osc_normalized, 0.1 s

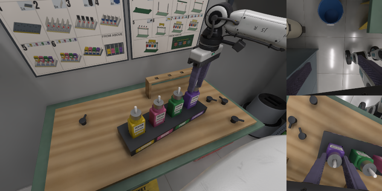R 399 -462 166, 0 0 -100, -11 99 0, 44. L 250 360 98, 0 0 -100, 0 -100 0, 128. Base. Head -32 42. Camera 141 -44 507, 63 -40 -67, -53 -85 0

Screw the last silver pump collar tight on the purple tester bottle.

[0.000, 0.000, 0.000, 0.002, -0.001, 0.003, 0.68, 0.000, 0.000, 0.000, 0.000, 0.000, 0.000, -1.00, 0.000, 0.000, 0.000, 0.000, 0.000]
